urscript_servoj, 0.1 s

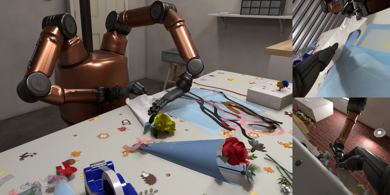R joints 64 104 27 126 -78 -66 -69, 380 10 782, 80 44 -42, 37 20 91, 0, tips 11 36 105, 14 43 105, 6 37 57, -8 35 51. L joints -9 75 -13 69 41 56 -131, 507 -4 734, -2 -7 -100, 32 95 -8, 25, tips 46 -87 62, 22 -120 81, 3 -130 85, -15 -121 82. Torso joints 71. Camera 1054 -745 1148, -62 70 -35, 74 67 1
servoj([1.1175, 1.8203, 0.4731, 2.1983, -1.3700, -1.1478, -1.1987]) # right
rq_move(255) # right
set_thumb([0.011, 0.036, 0.105]) # right
set_index([0.014, 0.043, 0.105]) # right
set_middle([0.006, 0.037, 0.057]) # right
set_ring([-0.008, 0.035, 0.051]) # right
servoj([-0.1565, 1.3030, -0.2296, 1.2048, 0.7084, 0.9860, -2.2867]) # left
rq_move(175) # left
set_thumb([0.046, -0.087, 0.062]) # left
set_index([0.022, -0.120, 0.081]) # left
set_middle([0.003, -0.130, 0.085]) # left
set_ring([-0.015, -0.121, 0.082]) # left
set_torso([0.071])

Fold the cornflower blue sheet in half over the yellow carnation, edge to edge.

servoj([1.1147, 1.8206, 0.4730, 2.1975, -1.3563, -1.1439, -1.2104]) # right
set_thumb([0.013, 0.046, 0.103]) # right
set_index([0.015, 0.035, 0.102]) # right
set_middle([0.005, 0.037, 0.058]) # right
servoj([-0.1619, 1.3054, -0.2345, 1.2045, 0.7046, 0.9804, -2.2816]) # left
rq_move(183) # left
set_index([0.023, -0.120, 0.081]) # left
set_middle([0.003, -0.124, 0.090]) # left
set_ring([-0.015, -0.121, 0.083]) # left
